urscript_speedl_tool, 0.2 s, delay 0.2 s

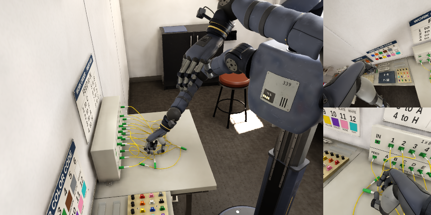R -69 832 890, 2 91 -41, -100 0 -5, 7, tips 17 31 106, 18 63 108, 7 44 74, -10 40 66, -21 39 60. L 89 316 658, 0 100 0, 84 0 54, 96, tips 15 12 123, 21 -106 124, 4 -106 125, -13 -107 122, -28 -104 102. Base. Camera 1787, -2 53 85, 100 5 0

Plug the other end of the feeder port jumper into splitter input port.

speedl(in_tool([0.011, 0.009, 0.083, -0.02, -0.26, 0.10]), a=5) # right
rq_move(236) # right
set_thumb([0.000, 0.000, 0.000]) # right
set_index([0.000, 0.000, 0.000]) # right
set_middle([0.000, 0.000, 0.000]) # right
set_ring([0.000, 0.000, 0.000]) # right
set_little([0.000, 0.000, 0.000]) # right
speedl(in_tool([0.000, 0.000, 0.000, 0.00, 0.00, 0.00]), a=5) # left
rq_move(0) # left
set_thumb([0.000, 0.000, 0.000]) # left
set_index([0.000, 0.000, 0.000]) # left
set_middle([0.000, 0.000, 0.000]) # left
set_ring([0.000, 0.000, 0.000]) # left
set_little([0.000, 0.000, 0.000]) # left
set_base([0.000, 0.000, 0.00])
